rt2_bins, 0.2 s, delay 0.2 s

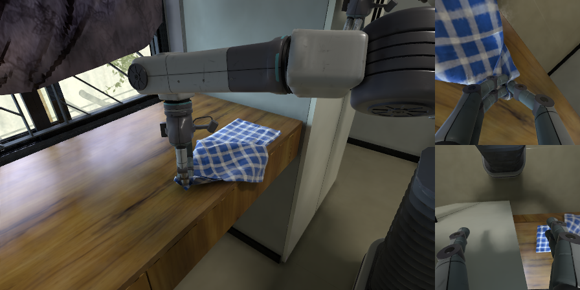R 490 22 1088, 0 0 -100, 0 100 0, 126, tips 0 -75 146, 12 74 147, -12 74 147. L 661 563 881, -15 15 -98, -67 71 21, 0, tips 0 8 146, 12 -7 147, -12 -6 148. Camera 310 869 1250, 54 -66 -53, -78 -62 -2

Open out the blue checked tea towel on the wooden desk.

0 128 128 128 128 128 128 0 128 128 128 128 128 128 128 128 128 127 129 145 128 128 128 56 128 129 128 128 128 128 128 123 126
